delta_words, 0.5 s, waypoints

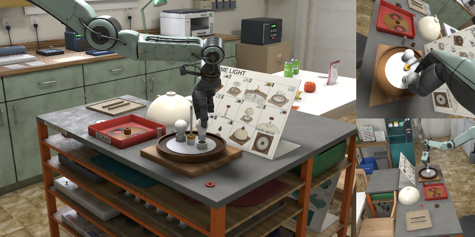R 77 465 1358, 4 97 -25, -16 26 95, 22, tips 20 28 148, 20 84 150, 8 54 76, -13 52 67. Base. Camera 606, 0 31 95, 100 1 0

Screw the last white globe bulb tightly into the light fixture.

R down 10 close 15t501511498i502489498m500500500r500499501 B500500500
